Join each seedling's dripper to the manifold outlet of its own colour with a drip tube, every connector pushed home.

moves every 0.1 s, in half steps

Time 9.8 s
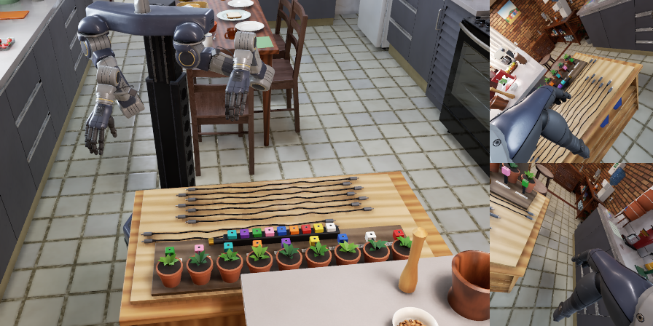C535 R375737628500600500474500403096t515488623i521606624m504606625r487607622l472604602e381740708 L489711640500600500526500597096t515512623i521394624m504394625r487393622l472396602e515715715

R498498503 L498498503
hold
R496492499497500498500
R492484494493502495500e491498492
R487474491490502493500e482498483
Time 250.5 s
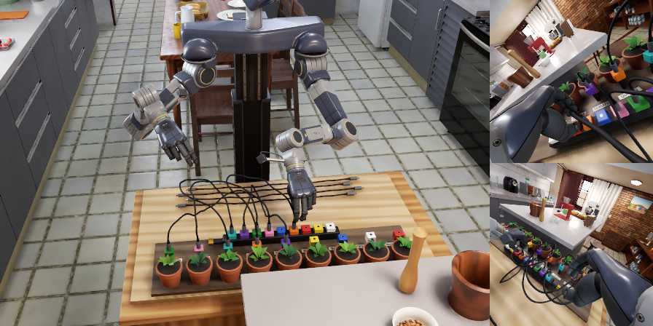C535 R457714565541591489533474409026t515526624i523567625m506567625r490540566l479539559e402729645 L539753545504597477478524595018t515469624i524435624m506437625r490460565l479461559e586735634

L523454506509500501500t500504500i499496500m500496500
L518440505512500501500t500506500i500498501m500494500
L515430503512500501500t500504500i500500501m500496500e503450471
L511424502509500501500e500448471
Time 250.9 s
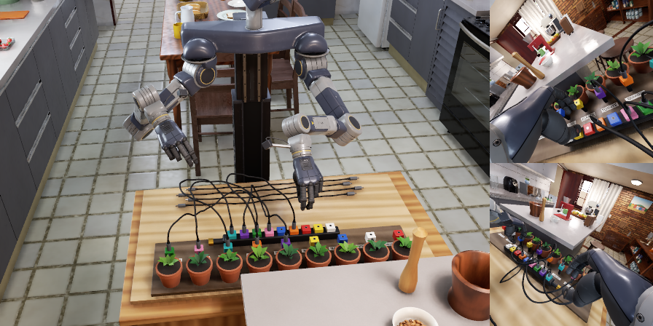C535 R457715565541591489533474409026t515526624i523567625m506567625r490540566l479539559e402729645 L542740546503599484478516596030t515475624i524430625m506431625r490460566l479461559e587728630

L511420505t500502500m500498500e500452476
L511420505e497456479
L509426504i500499500e498456482
L508446503
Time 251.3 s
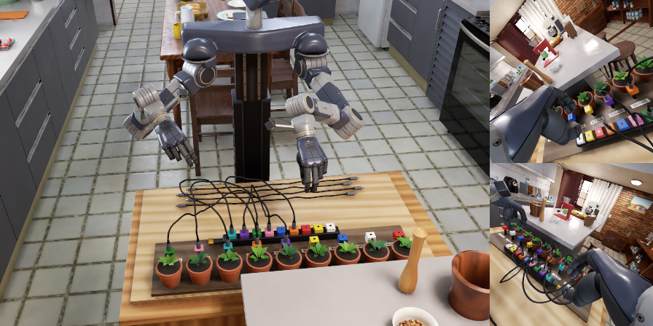C535 R457714565541591489533474409026t515526624i523567625m506567625r490540566l479539559e402729646 L544724546503599485478515596032t515477624i524430625m506429625r490460566l479461559e587718626

L505464503
L505482503
hold
hold
hold
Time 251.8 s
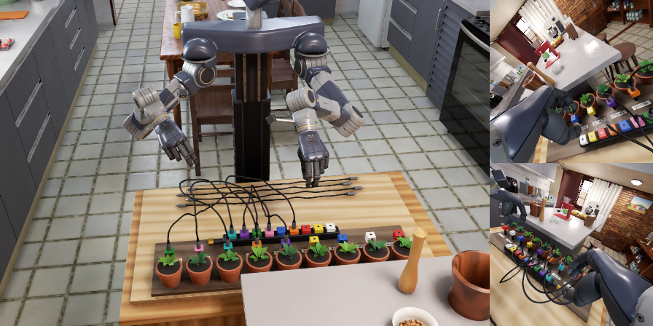C535 R457715565541591489533474409026t515526624i523567625m506567625r490540566l479539559e402729646 L545721546503599486477515596032t515477624i524429625m506429625r490460566l479461559e587715625

L501500503
hold
hold
L502500501
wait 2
L502500504
R504498505 L504500505
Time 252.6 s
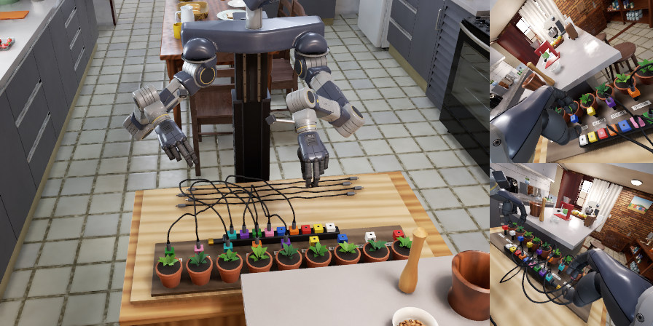C535 R457715565541591489533474409026t515526624i523567625m506567625r490540566l479539559e402729646 L545721546503599486478515596032t515477624i524429625m506429625r490460566l479461559e587716625

R515498513503500502500 L509506511502500501500
R529498525508500503500 L520514521503502499500t500499500i500499500
R554498542513500506500 L535526538503504499500i500501500m500501500
R573498557517500507500 L549536553504504501500i500502500m500502500
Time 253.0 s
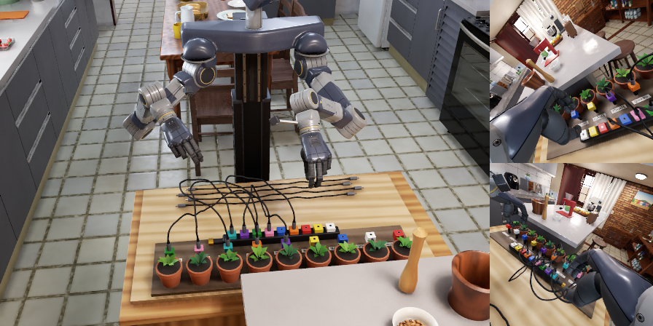C535 R462715570539592494533480408026t515526624i523567625m506567625r490540566l479539559e403727644 L548724550503599487479513597032t515476624i524429625m506429625r490460566l479461559e591720628

R583498566520500509500e505468467 L559542559503504502500t501496499i500501500
R588500567520500509500e508462460 L559546562504504501500t500498500i500502500m500502500
R586510561518498510500e520472456 L558548564504504501500t500497499i500500501
R583522552513498509500e528482459 L559546562506504502500t500494499i500502500m500503499r500500498l500500498
